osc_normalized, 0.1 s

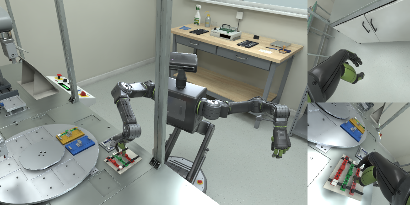R 503 -88 44, -5 1 -100, -23 -97 0, 17, tips 15 24 125, 15 70 126, 7 43 74, -10 40 66, -21 39 60. L 79 595 65, -24 -2 -97, -85 -48 21, 25, tips 15 -27 124, 24 -67 125, 7 -67 126, -10 -40 66, -21 -39 59. Base. Camera 1237 575 939, -73 -46 -52, -54 84 2

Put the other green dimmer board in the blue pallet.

[0.016, 0.008, -0.026, 0.001, -0.021, 0.014, 0.65, 0.000, 0.000, 0.000, 0.000, 0.000, 0.000, 0.000, 0.000, 0.000, 0.000, 0.000, 0.000, 0.000, 0.000, 0.000, 0.000, 0.000, 0.000, 0.000, 0.000, 0.000, 0.47, 0.000, 0.000, 0.000, 0.000, 0.000, 0.000, 0.000, 0.000, 0.000, 0.000, 0.000, 0.000, 0.000, 0.000, 0.000, 0.000, 0.000, 0.000]
